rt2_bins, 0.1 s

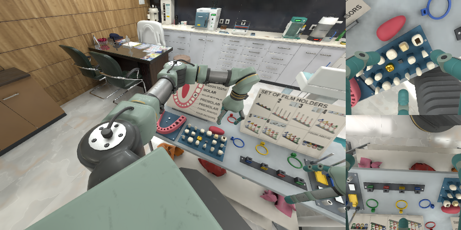R 436 -120 255, 0 0 -100, 0 100 0, 142, tips 0 -82 147, 71 41 147, -71 41 147. L 547 241 181, 0 1 -100, 45 -90 -1, 79, tips 0 52 147, 40 -23 147, -40 -23 147. Base. Head 54 46. Camera 74 66 647, 40 57 -72, 81 -58 0

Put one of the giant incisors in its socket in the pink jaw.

0 128 128 128 128 128 128 0 128 128 128 128 128 128 128 128 128 126 125 123 128 128 128 149 128 125 128 125 129 128 131 129 128 128 128 128 128 128
